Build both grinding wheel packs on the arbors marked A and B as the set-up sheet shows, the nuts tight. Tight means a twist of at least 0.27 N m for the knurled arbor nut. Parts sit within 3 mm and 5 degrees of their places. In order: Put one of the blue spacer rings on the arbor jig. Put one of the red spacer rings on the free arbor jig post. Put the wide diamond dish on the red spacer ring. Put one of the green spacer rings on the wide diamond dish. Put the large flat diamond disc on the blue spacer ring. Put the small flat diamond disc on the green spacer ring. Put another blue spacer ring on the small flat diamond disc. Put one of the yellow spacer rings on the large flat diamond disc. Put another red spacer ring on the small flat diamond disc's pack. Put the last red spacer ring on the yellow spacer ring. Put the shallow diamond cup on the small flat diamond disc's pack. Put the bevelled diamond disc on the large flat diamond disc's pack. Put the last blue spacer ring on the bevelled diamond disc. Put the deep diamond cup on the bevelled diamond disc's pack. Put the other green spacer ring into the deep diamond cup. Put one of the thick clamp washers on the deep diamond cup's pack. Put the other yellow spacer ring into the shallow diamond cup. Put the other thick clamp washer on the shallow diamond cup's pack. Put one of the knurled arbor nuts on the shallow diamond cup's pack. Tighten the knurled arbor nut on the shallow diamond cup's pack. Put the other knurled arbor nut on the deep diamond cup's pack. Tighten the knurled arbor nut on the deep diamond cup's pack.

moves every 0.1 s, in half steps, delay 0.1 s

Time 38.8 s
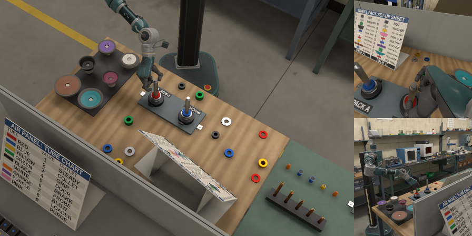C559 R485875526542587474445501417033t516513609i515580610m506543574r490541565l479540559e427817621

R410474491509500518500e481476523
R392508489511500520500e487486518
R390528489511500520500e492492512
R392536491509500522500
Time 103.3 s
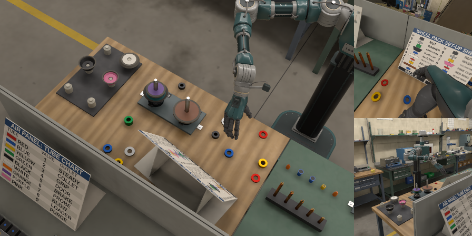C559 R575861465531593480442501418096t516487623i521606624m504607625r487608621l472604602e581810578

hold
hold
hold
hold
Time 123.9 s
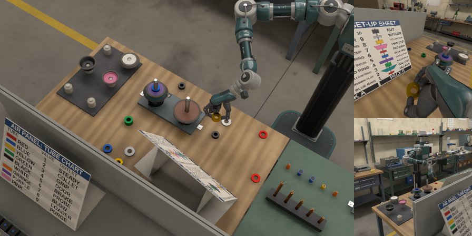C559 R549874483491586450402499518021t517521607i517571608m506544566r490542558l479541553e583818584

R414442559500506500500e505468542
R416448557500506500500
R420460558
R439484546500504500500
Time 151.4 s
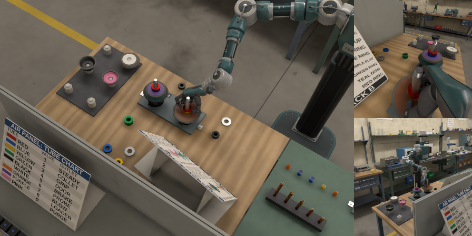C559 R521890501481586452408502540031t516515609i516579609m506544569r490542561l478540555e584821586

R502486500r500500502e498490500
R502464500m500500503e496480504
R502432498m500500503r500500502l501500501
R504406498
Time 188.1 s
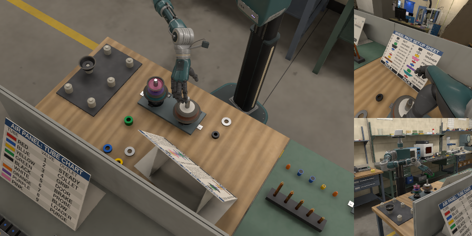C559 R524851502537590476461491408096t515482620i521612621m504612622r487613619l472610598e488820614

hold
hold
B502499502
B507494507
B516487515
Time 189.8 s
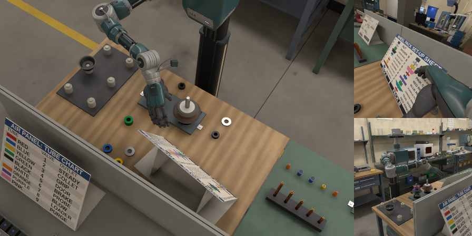C559 R500851474542590488491491401096t515482620i521612621m504612622r487613619l472610598e433820571

B514489514
hold
hold
hold
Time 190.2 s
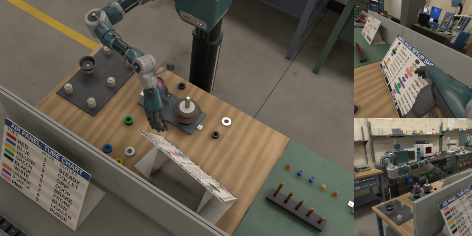C559 R499851470543590490495491401096t515482620i521612621m504612622r487613619l472610598e427820563

hold
hold
R498500498
hold
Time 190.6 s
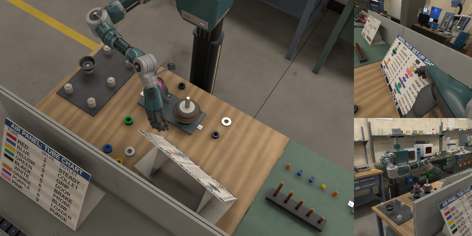C559 R499851471543590490495491401096t515482620i521612621m504612622r487613619l472610598e427820564

hold
hold
R496510516500502500500
R487522534502506498500
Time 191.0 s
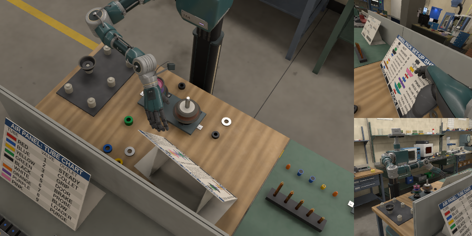C559 R499851471543590490495491401096t515482620i521612621m504612622r487613619l472610598e427820564

R476546557502510498500
R470564571502514498500
R464580577504514496500
R458582573504514496500
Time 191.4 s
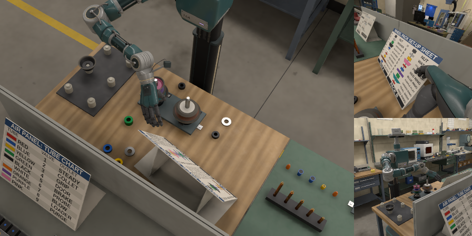C559 R493861482543589487487492401096t515482620i521612621m504612622r487613619l472610598e422825573

R446582554504514496500e479530581
R433582534504516496500e484522572
R418574501504514496500e491512546
R411566475504512498500e495506522
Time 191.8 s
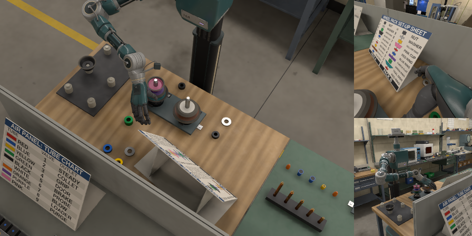C559 R481877492545588485476496403096t515482620i521612621m504612622r487613619l472610598e418832590

R409554453502510498500e500498498
R412548445502510498500e502494484
R412544441500510498500
R412542441500510498500
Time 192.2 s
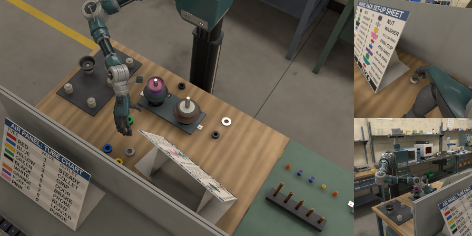C559 R463888482545588484470498405096t515482620i521612621m504612622r487613619l472610598e418833591

R412544443502508498500
R412542441502508498500
R416542443500508498500
R424538450500510500500
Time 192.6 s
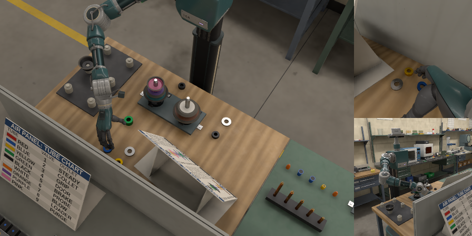C559 R445897470546587482464500407096t515482620i521612621m504612622r487613619l472610598e421833583

R443532462500508500500
R465526477
R484514490
hold
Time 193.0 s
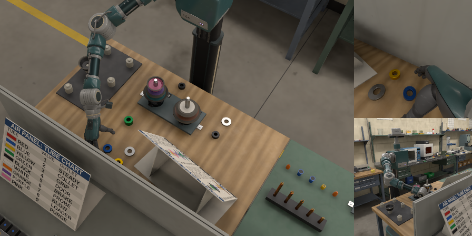C559 R433904463546587481461500408096t515482620i521612621m504612622r487613619l472610598e427837574

hold
hold
Ri500499500m500499500
Rt500501501i498498501m500485501r500493502l500498501
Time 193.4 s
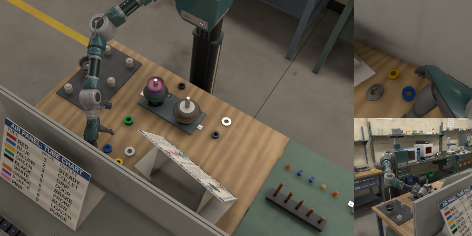C559 R433904463546587480461500408096t515482620i521612621m504612622r487613619l472610598e428838574

Rt500503502i496496502m500455491r500463499l500482508
Rt500506503i495495503m502437464r502434476l505445502
Rm502451457r503439450l507433474
Rr504468454l505452456
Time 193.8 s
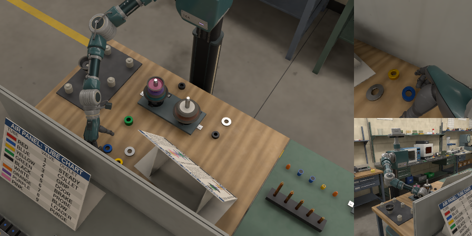C559 R433904463546587480461500408081t515485622i516608623m505555601r487557607l474571606e428838574

Rl503483461
Rm500498493
Rm500499495r500500495l501500494
Rm500500496
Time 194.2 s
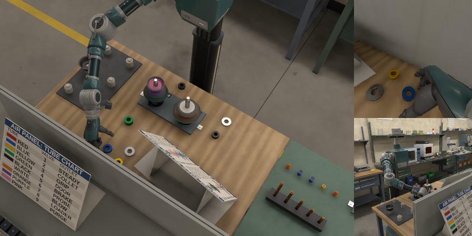C559 R433904463546587480461500408071t515488623i516604624m506543577r490540570l478539561e427838574

Rr500500498
Rr500500499
Rr500500499
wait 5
R506502500t500503501i499499500
R512514496t500511501i499494501
R520528491t500515501i500489501
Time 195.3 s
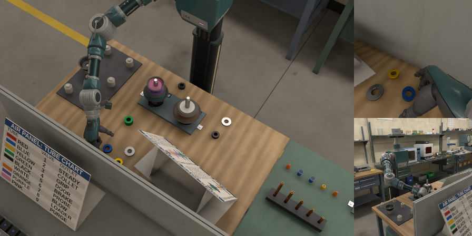C559 R433904463546587480461500408070t515488623i515604624m506544574r490540566l479539559e428838574

R520534493t500513498i500490500
R514530496t500510493
R506526502500500500500t500512486i500493491
R506530504t499511486i500489484
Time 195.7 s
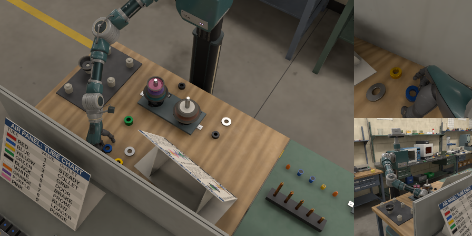C559 R435909461546587479460499408048t516504622i515591626m506544574r490540566l479539559e431841571

R506528504t500505496i499488493
Rt500507498i500488499m500500498r500500498l500501498
Rt500511496i500488500m500500497r500500497l501500497
R508514508t500512494i500488498m500500497r500500497l501500497
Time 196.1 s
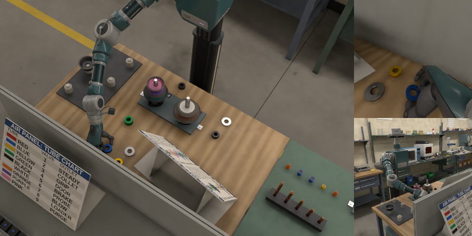C559 R435911461546586478460498408033t516515612i516581615m506544574r490540566l479539559e432843570

Ri500489497m500500497r500500497l501501497
Rt500492501i499506496m500500503r500500502l500500502
Rt500489501i499507495r500500502l500500502
Rt500489501i498507495
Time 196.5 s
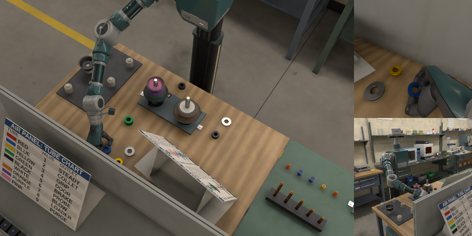C559 R436912461546586479460499408021t516523607i517575611m506544571r490540563l479539556e433843570

Rt500496500i499502498r500500501l500500502
R504504504t500500501i500499500r500500501
R502490502t500502500i500498501
R500474500i500499501m500500502e488480500
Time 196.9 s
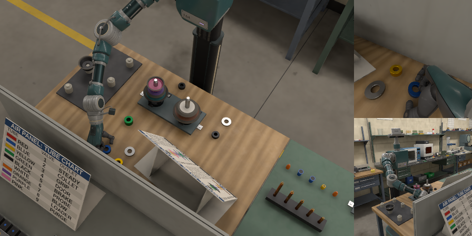C559 R436912461546587480460499408033t516513608i516580607m506544573r490540566l479539559e433843570

R494456502502500498500
R486450506
R484466509504500500500m500500499
R488484508
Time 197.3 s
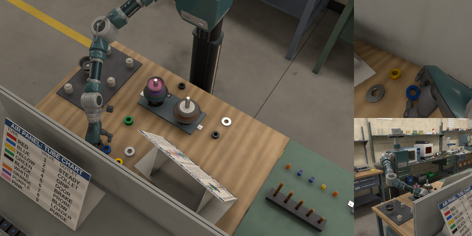C559 R434906461546587481460501408031t516515608i516579608m506544575r490540566l479539559e429838572

R494496506
R498498502500500498500
hold
hold
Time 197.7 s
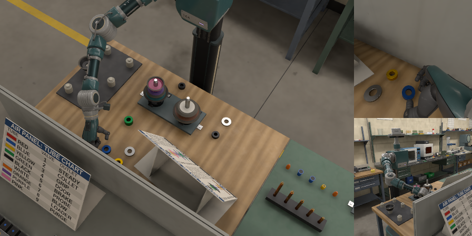C559 R432904462546587482460502408031t516515608i516579608m506544574r490540566l479539559e428837572

hold
R512512496498500502500
R520526493498500504500
R522538493498500504500
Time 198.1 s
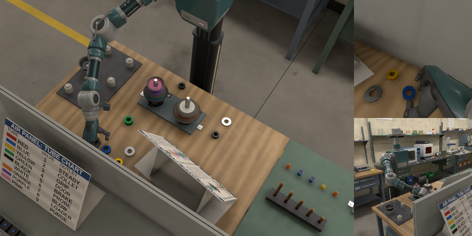C559 R433905462547587481461501408031t516515608i516579608m506544574r490540566l479539559e429838572

R514536494498500502500
R508528498
R504518500
R504510502
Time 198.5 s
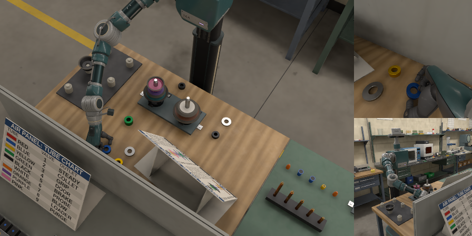C559 R435912460546587480461500408031t516515608i516579608m506543574r490540566l479539559e433842569

Rm500500501
hold
Rm500500502
hold
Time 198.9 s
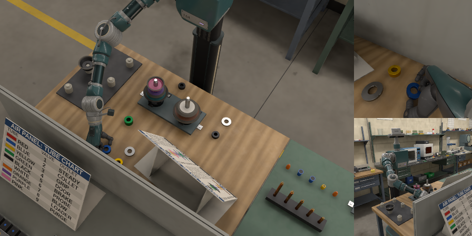C559 R435912460545587480461499408031t516515608i516579608m506543573r490540566l479539559e433843569

Rt500505499i501495500
Rm500500501
hold
Rt500501499i500494499
Rt500499500
